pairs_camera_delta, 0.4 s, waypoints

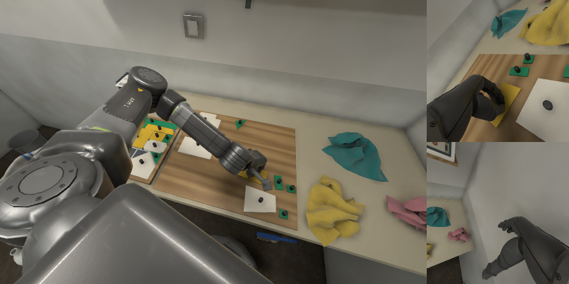R 583 9 -35, 0 61 79, 89 -36 27, 96, tips 15 -12 123, 21 106 124, 4 106 125, -13 107 122, -28 104 102. L 151 119 633, 0 61 79, -78 50 -39, 7, tips 15 -34 125, 24 -57 126, 6 -56 126, -10 -40 65, -21 -39 59. Base. Head 33 52. Camera 602, 0 -61 -79

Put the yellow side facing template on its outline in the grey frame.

R: position x=+0 y=+0 z=+0 rotation rx=+0.0 ry=+0.1 rz=+0.0 | L: position x=-23 y=-30 z=-25 rotation rx=+0.0 ry=-2.0 rz=-2.5 grip=-7 thumb thumb_x=+1 thumb_y=-12 thumb_z=-4 index index_x=-1 index_y=+6 index_z=-2 middle middle_x=+0 middle_y=+6 middle_z=-3 ring ring_x=+0 ring_y=+0 ring_z=-4 little little_x=+1 little_y=+0 little_z=-4 | base forward=+0 left=+0 turn_left=+0.0
